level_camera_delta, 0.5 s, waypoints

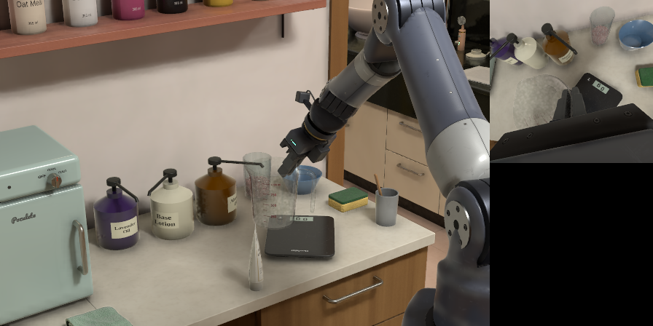R 77 663 1601, -46 81 36, 69 7 72, 7. Camera 827, -1 37 93, 100 2 0

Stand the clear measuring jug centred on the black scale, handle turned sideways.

R522518520500436501494
